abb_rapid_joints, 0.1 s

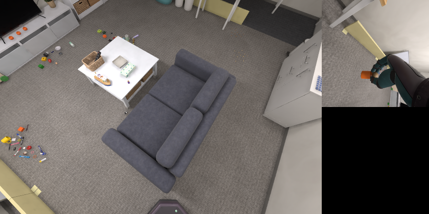R joints 16 2 48 95 10 42 -68, 477 259 706, 51 -16 -85, 14 98 -10, 13, tips 14 34 124, 23 59 125, 6 64 125, -10 43 55, -22 42 51. Torso joints 174. Base. Camera 573 -354 2080, 27 -29 -92, -69 -72 3
MoveAbsJ [16.4,2.2,47.8,94.8,10.4,42.4,-68.3], vmax, fine, tool0;
g_MoveTo 12.9;
Set_thumb [14.5,33.7,124.4];
Set_index [23.3,59.4,125.1];
Set_middle [5.6,63.9,125.2];
Set_ring [-10.0,43.3,55.5];
Set_little [-21.8,41.6,50.9];
Set_torso [174.0];
Set_base [0.0,0.0,0.0];

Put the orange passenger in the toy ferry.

MoveAbsJ [16.3,2.2,47.8,94.8,10.3,42.4,-68.2], vmax, fine, tool0;
g_MoveTo 0.0;
Set_thumb [13.9,42.7,121.6];
Set_index [22.7,57.8,124.4];
Set_middle [5.5,56.1,122.2];
Set_ring [-10.2,43.6,55.3];
Set_little [-21.4,41.6,50.9];
Set_base [27.2,51.2,-4.4];
